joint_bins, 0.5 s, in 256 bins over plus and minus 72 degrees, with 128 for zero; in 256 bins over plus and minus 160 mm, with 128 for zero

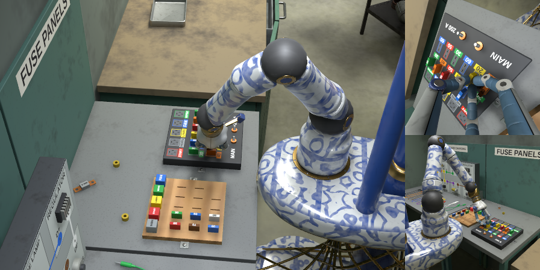R joints -59 36 -50 136 -13 24 -71, 378 -56 62, 5 -53 -85, -9 84 -53, 7, tips 0 -14 145, 9 5 143, -9 5 143. Torso joints 517. Base. Camera 181 1155 1212, 14 -72 -68, -98 -20 1

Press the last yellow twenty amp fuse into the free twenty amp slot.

171 106 153 127 140 128 93 49 128 127 128 129 128 128 128 128 128 128 128 128 128
